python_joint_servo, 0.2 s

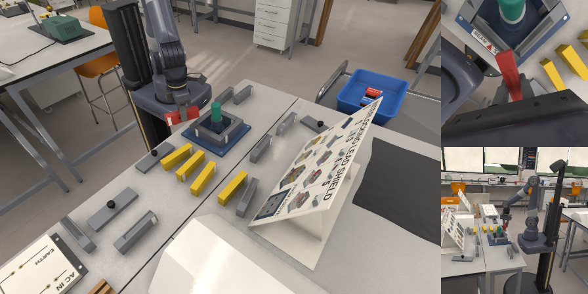R joints 33 9 122 -1 50 -95, 279 -146 106, 0 -1 -100, 88 -47 0, 25. Torso joints 559. Base. Camera 820 -595 644, -44 54 -72, 79 61 -3
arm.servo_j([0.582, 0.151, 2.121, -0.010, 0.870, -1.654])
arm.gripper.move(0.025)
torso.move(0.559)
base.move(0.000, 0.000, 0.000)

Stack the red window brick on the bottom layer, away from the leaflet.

arm.servo_j([0.414, 0.094, 2.163, 0.000, 0.886, -1.720])
arm.gripper.move(0.000)
